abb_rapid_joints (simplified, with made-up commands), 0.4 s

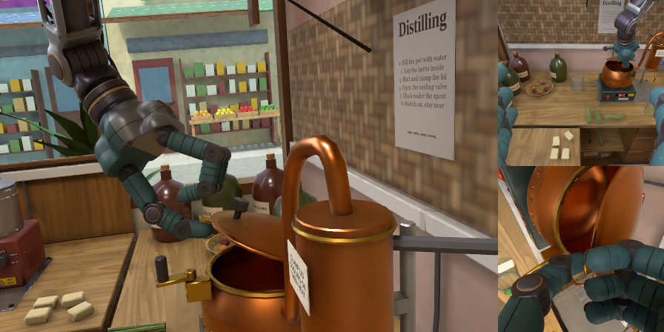R joints 44 2 25 143 -65 63 133, 253 -524 335, -31 -50 -81, -10 -83 55, 0, tips 0 -2 233, 37 18 174, 0 18 173, -37 18 174. L joints 18 15 -1 109 53 87 -38, 556 110 613, -1 -98 -21, -100 1 1, 202, tips 0 120 232, 37 -117 234, 0 -117 234, -37 -117 234. Torso joints 243. Camera -389 -523 556, 97 -14 -20, -16 -98 -8
T_ROB_R: MoveAbsJ [44.2,1.7,25.4,143.4,-65.3,63.4,132.5], v10, fine, tool0;
T_ROB_R: g_MoveTo 0.0;
T_ROB_R: Set_thumb [0.0,-1.8,232.7];
T_ROB_R: Set_index [36.8,17.8,173.6];
T_ROB_R: Set_middle [0.0,17.7,173.3];
T_ROB_R: Set_ring [-36.8,17.8,173.6];
T_ROB_L: MoveAbsJ [18.4,15.0,-0.7,108.9,52.9,86.7,-38.1], v10, fine, tool0;
T_ROB_L: g_MoveTo 201.7;
T_ROB_L: Set_thumb [0.0,119.6,231.8];
T_ROB_L: Set_index [36.8,-116.9,234.5];
T_ROB_L: Set_middle [0.0,-116.9,234.5];
T_ROB_L: Set_ring [-36.8,-116.9,234.5];
Set_torso [242.7];

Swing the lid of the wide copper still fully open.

T_ROB_R: MoveAbsJ [45.3,-9.5,21.8,139.7,-61.7,62.0,116.4], v300, fine, tool0;
T_ROB_R: Set_thumb [0.0,3.4,230.6];
T_ROB_R: Set_index [36.9,17.9,173.5];
T_ROB_R: Set_middle [0.0,17.3,172.8];
T_ROB_R: Set_ring [-36.9,17.9,173.5];
T_ROB_L: MoveAbsJ [18.4,14.9,-0.7,108.9,53.0,86.5,-38.1], v10, fine, tool0;
